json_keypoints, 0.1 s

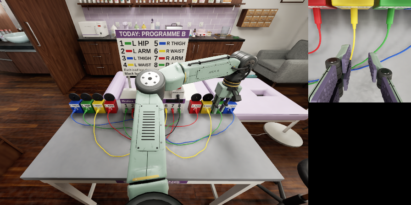R 683 -332 113, 3 -1 -100, -1 -100 1, 27. Base. Head 0 39. Camera 242 0 512, 78 0 -63, 0 -100 0
{"arm": {"points": [679.6, -331.7, 233.0, 683.6, -308.7, 112.9, 683.4, -356.2, 113.2]}, "base": [0.0, 0.0, 0.000], "head": [-0.001, 0.680]}

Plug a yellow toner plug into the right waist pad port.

{"arm": {"points": [638.0, -345.9, 264.9, 642.1, -303.7, 145.1, 641.6, -387.4, 144.8]}}
